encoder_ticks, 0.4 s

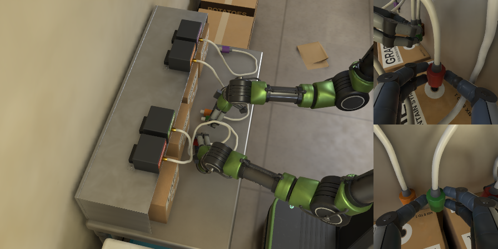R joints -11 3 90 -32 -81 -67, 566 -172 787, 39 19 -90, 0 98 21, 23, tips 0 -20 145, 12 20 145, -12 20 146. L joints -18 11 73 10 -62 -59, 594 -57 791, 38 -79 -48, 3 53 -85, 23, tips 0 20 144, 12 -19 146, -12 -19 146. Torso joints 651. Base. Camera 474 676 2000, 12 -55 -83, -98 -22 0
1926,2088,3070,1679,1127,1281,23,0,-20,145,12,20,145,-12,20,146,1843,2176,2874,2165,1347,1376,23,0,20,144,12,-19,146,-12,-19,146,651,0,0,2048

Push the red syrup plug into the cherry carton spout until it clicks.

1926,2087,3071,1680,1127,1280,8,0,7,132,12,-4,134,-12,-5,135,1854,2216,2821,2173,1353,1361,8,0,-6,131,12,4,136,-12,5,136,651,0,0,2048
